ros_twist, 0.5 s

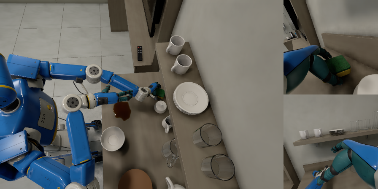R 538 -23 410, 53 61 -58, 83 -51 22, 96, tips 15 -12 123, 21 106 124, 4 106 125. L 840 108 25, 52 -12 -85, -43 -89 -14, 80, tips 15 1 125, 21 -94 125, 4 -94 125. Base. Camera 511 -365 1067, 17 41 -90, 97 -21 9

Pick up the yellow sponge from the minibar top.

right_twist: {linear: {x: 0.000, y: 0.000, z: 0.000}, angular: {x: 0.00, y: 0.00, z: 0.00}}
right_gripper: {position: 0.096}
right_thumb: {thumb_x: 0.000, thumb_y: 0.000, thumb_z: 0.000}
right_index: {index_x: 0.000, index_y: 0.000, index_z: 0.000}
right_middle: {middle_x: 0.000, middle_y: 0.000, middle_z: 0.000}
left_twist: {linear: {x: 0.000, y: 0.000, z: 0.000}, angular: {x: 0.00, y: 0.00, z: 0.00}}
left_gripper: {position: 0.046}
left_thumb: {thumb_x: 0.000, thumb_y: -0.033, thumb_z: 0.000}
left_index: {index_x: 0.000, index_y: 0.043, index_z: -0.001}
left_middle: {middle_x: 0.000, middle_y: 0.041, middle_z: 0.000}
cmd_vel: {linear: {x: 0.000, y: 0.000}, angular: {z: 0.000}}
